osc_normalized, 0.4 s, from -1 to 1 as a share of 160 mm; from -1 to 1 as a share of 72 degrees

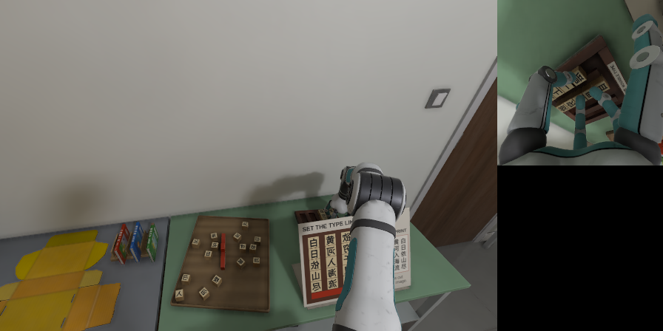R 637 -361 71, 1 0 -100, 12 99 0, 34, tips 0 -25 146, 102 -33 138, 15 20 146, -14 21 146, -104 -34 137. Base. Camera 30 166 876, 80 -16 -58, -20 -98 0

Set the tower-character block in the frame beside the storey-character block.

[-0.062, 0.473, 0.165, 0.000, 0.002, -0.064, 0.51, 0.000, 0.000, 0.000, 0.044, -0.015, -0.035, 0.000, 0.000, 0.000, -0.007, 0.007, 0.006, -0.030, -0.008, -0.032, 0.000, 0.000, 0.000]
